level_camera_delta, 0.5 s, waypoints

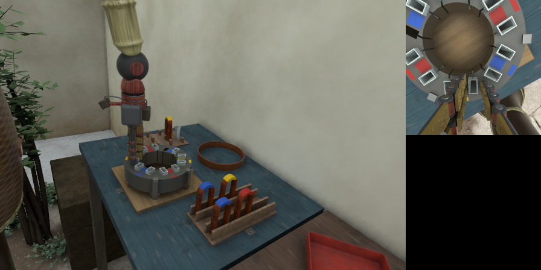R -173 407 671, 0 100 0, 7 0 -100, 24. Base. Camera 509, 4 42 91, 99 -10 0

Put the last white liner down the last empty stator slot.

R512452537500494500500 B500500500
